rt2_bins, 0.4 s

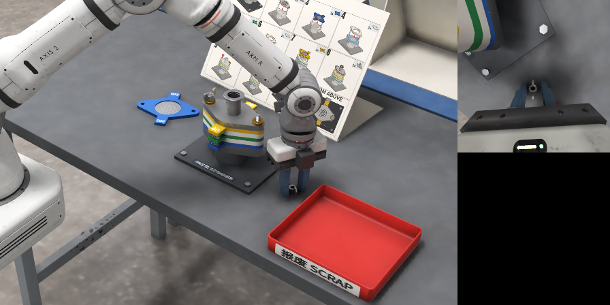R 441 -468 12, 0 0 -100, 85 -53 0, 29. Base. Camera -645 -1010 978, 68 44 -59, 56 -83 2

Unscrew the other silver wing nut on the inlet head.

0 128 130 158 128 128 122 159 128 128 128
